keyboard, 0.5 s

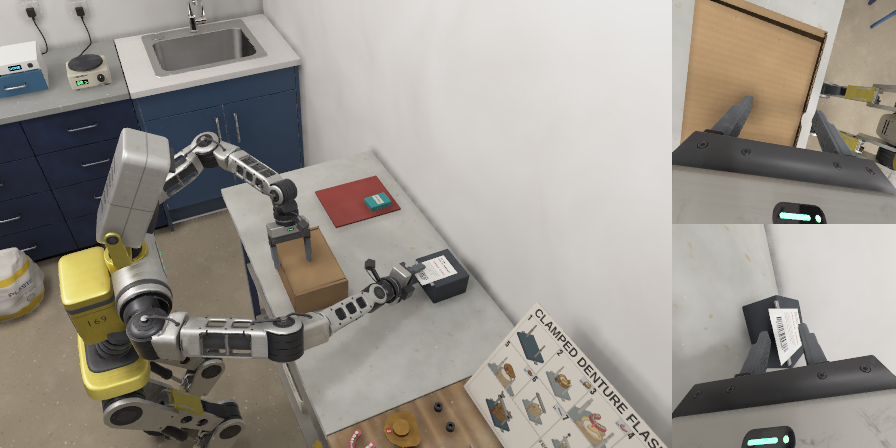R 216 1156 1040, 65 32 69, 32 -94 14, 40. L -135 1137 1076, 9 94 -34, -92 -6 -39, 84. Base. Camera 1242, -1 68 73, 100 1 0

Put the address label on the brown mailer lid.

R> x40 L> x1
